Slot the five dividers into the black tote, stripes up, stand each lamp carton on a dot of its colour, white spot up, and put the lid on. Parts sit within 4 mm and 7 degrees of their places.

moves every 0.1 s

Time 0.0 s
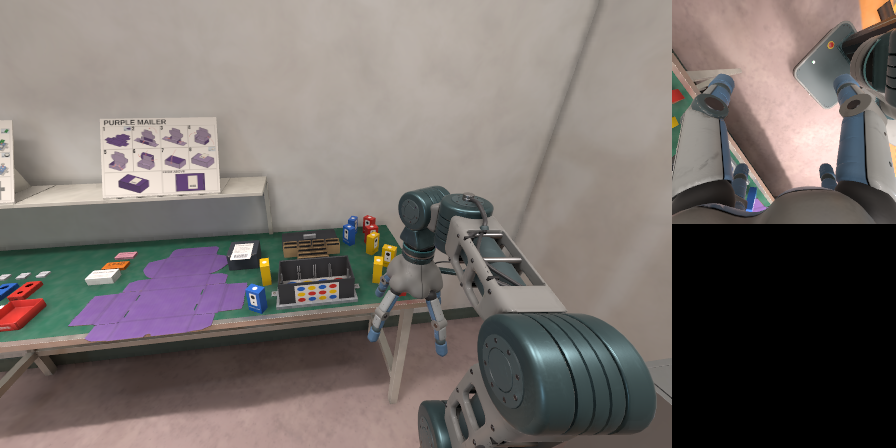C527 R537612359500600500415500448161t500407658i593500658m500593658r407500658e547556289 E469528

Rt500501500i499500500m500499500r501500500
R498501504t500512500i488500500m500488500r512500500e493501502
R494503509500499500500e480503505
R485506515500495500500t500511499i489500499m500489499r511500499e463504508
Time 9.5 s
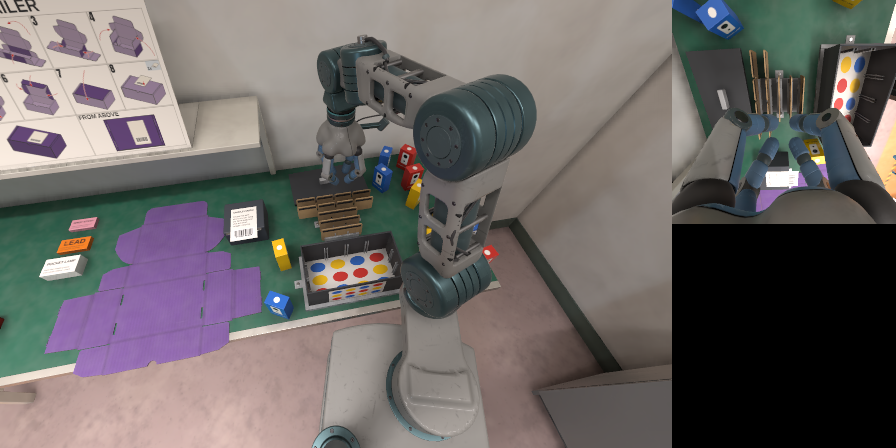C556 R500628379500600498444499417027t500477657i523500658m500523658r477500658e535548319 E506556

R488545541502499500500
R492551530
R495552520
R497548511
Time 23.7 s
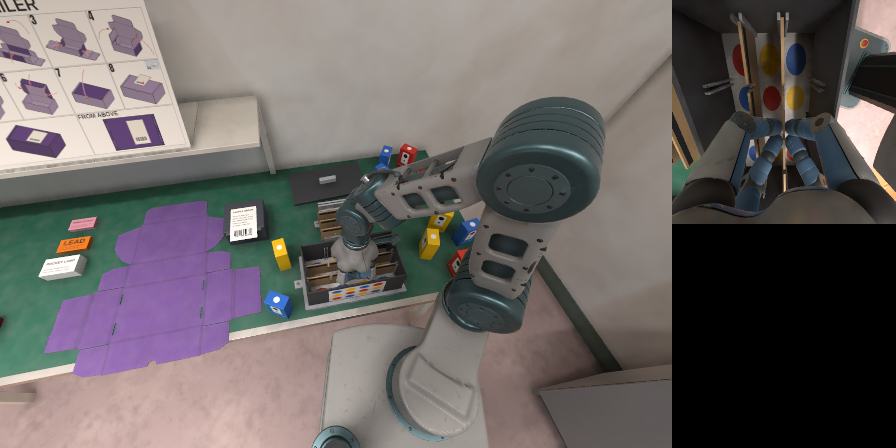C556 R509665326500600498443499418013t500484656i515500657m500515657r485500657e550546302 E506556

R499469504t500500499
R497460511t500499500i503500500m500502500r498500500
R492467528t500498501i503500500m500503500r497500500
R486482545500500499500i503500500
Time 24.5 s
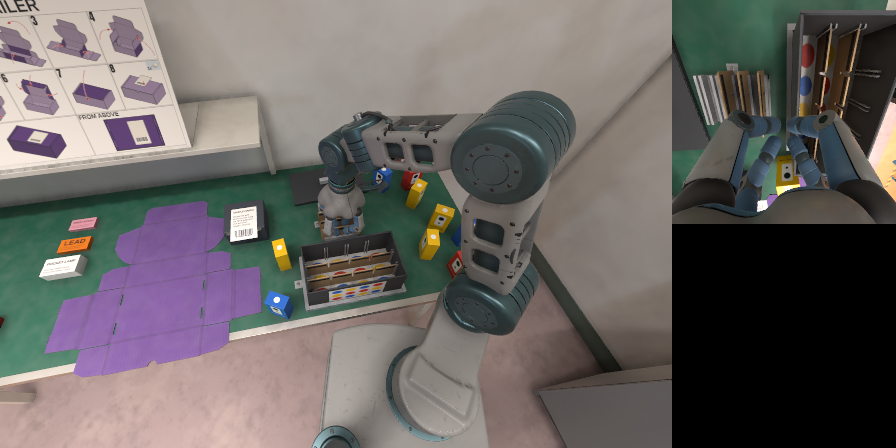C556 R500651355500600498444499417020t500481657i519500657m500519657r481500657e545550313 E507556

R484512552502500500500
R486516546
R490520535
R493525525
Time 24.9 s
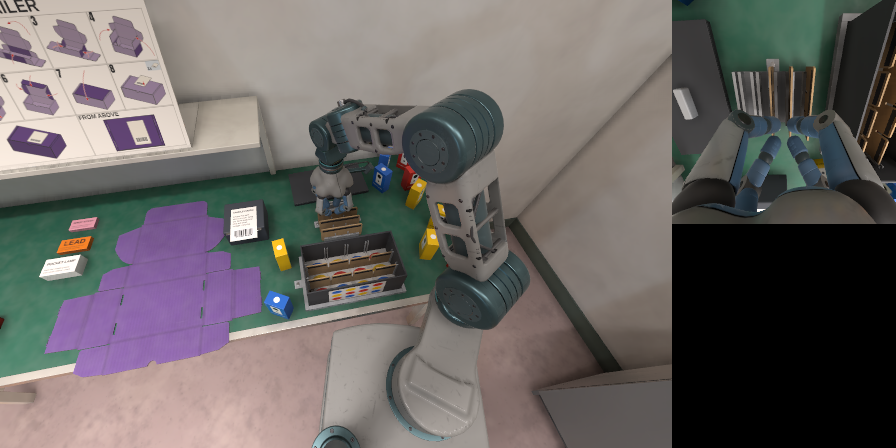C556 R495658374500600499444499417020t500481657i519500657m500520658r481500657e535558326 E506556

R495525513
R499522504
R500516501
R500510500
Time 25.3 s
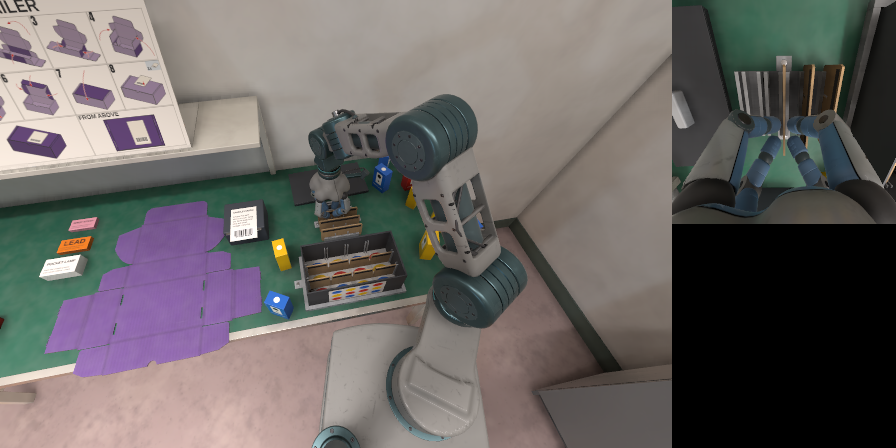C556 R493667378500600500444500417020t500481657i519500657m500520658r481500657e531562331 E506556

hold
hold
hold
R501502500t500504501i496500501m500495500r504500501
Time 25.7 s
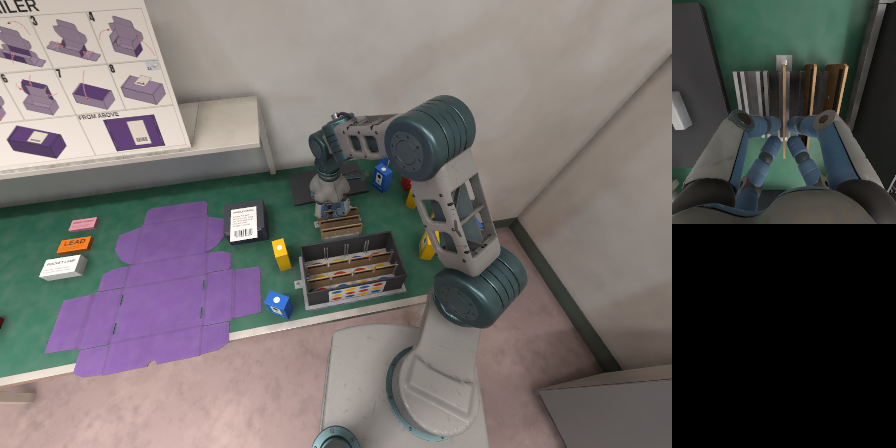C556 R493668378500600500444500417020t500481657i519500657m500520658r481500657e531562331 E506556

R501504500
R501503500t500505500i495500500m500494500r505500500
R501501500t500506500i494500500m500494500r506500500
Rt500506500i494500500m500494500r506500500
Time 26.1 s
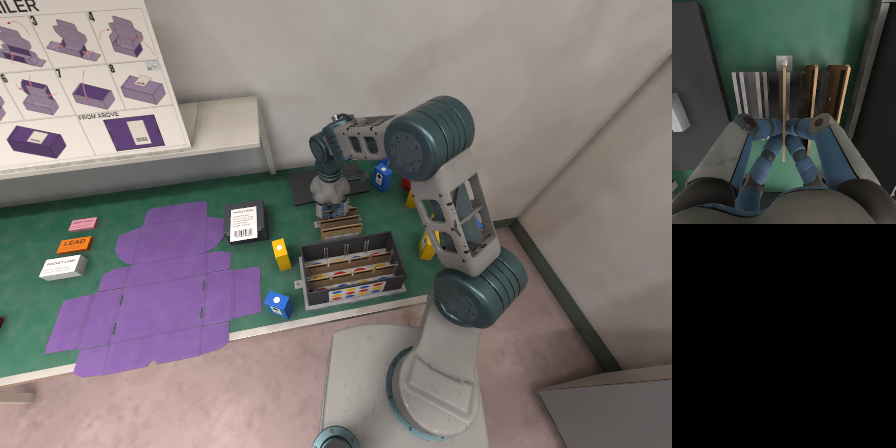C556 R494669378500600500444500417009t500486658i514500658m500514658r486500658e531563331 E506556

Rt500503498i495500497m500495497r505500497
R500500500t500509494i485500491m500485491r515500491
R500496500t500515490i476500484m500476484r523500484
R500489500t500517489i474500483m500474482r525500483
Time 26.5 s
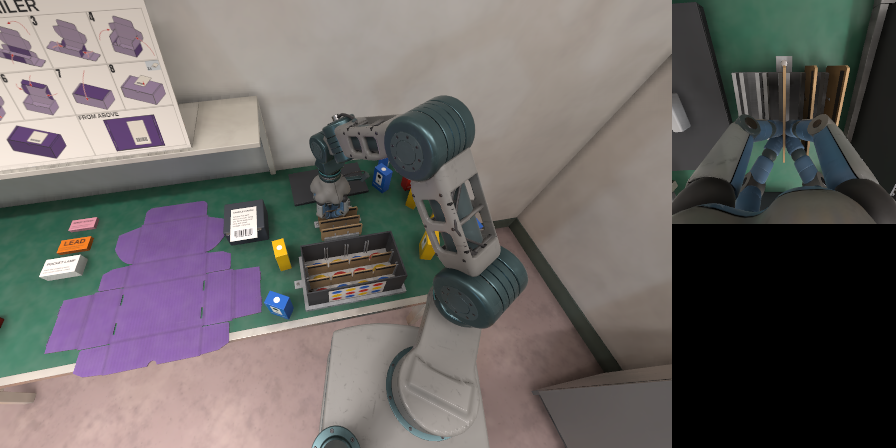C556 R494668378500600500444500417005t500488657i512500657m500512657r488500657e531562331 E506556

R500479500t500516490
R500469500m500475483
R500458500i476500484
R500451498500503500500
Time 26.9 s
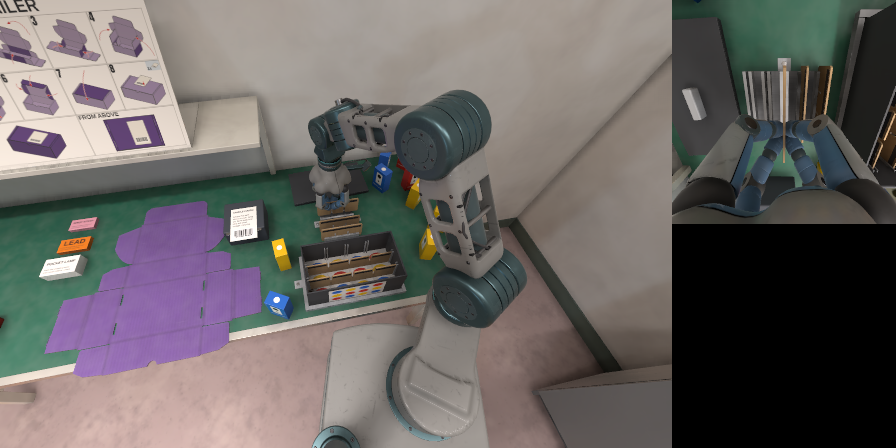C556 R494656378500600500444500417004t500489656i511500657m500511657r489500657e534558327 E506556

R499455490500515500500
R499465481499526500500
R499479474499532500500
R499491471499534499500
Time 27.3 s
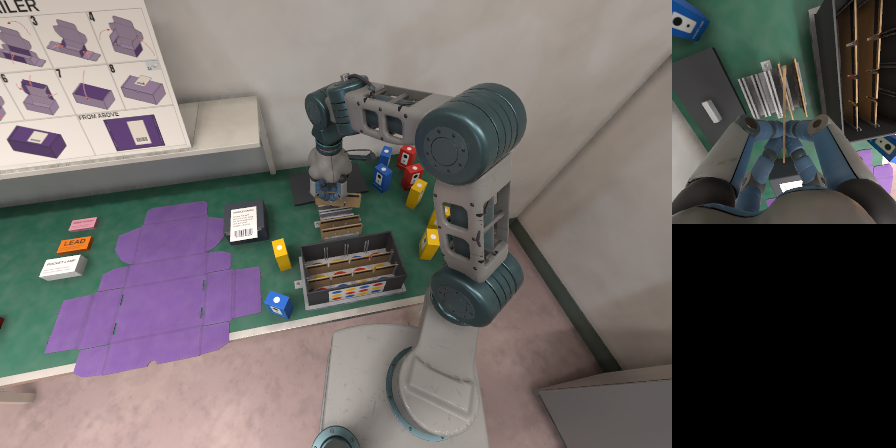C556 R494640371499600501421500439004t500489656i511500657m500511657r489500657e539551319 E507556

R498498470499534499500
R498500470499534500500
R499500470499534500500
R499500470500534500500
